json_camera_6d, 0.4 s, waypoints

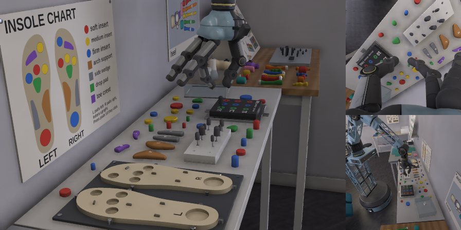R 120 -91 1105, -2 95 30, -90 12 -43, 22, tips 0 -24 176, 30 125 157, 0 22 179, -30 124 157. Base. Camera 1210, -3 -95 -32
{"arm": {"position": [0.120, -0.091, 1.105], "rotation": [0.445, 0.275, -0.852, -0.895, 0.118, -0.429], "gripper": 0.022, "thumb": [0.000, -0.024, 0.176], "index": [0.030, 0.125, 0.157], "middle": [0.000, 0.022, 0.179], "ring": [-0.030, 0.124, 0.157]}, "base": [0.000, 0.000, 0.000]}

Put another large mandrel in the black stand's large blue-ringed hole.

{"arm": {"position": [0.103, -0.029, 1.004], "rotation": [0.516, 0.256, -0.818, -0.857, 0.142, -0.496], "gripper": 0.022, "thumb": [0.000, -0.023, 0.176], "index": [0.030, 0.125, 0.157], "middle": [0.000, 0.021, 0.178], "ring": [-0.030, 0.124, 0.157]}, "base": [0.000, 0.000, 0.000]}
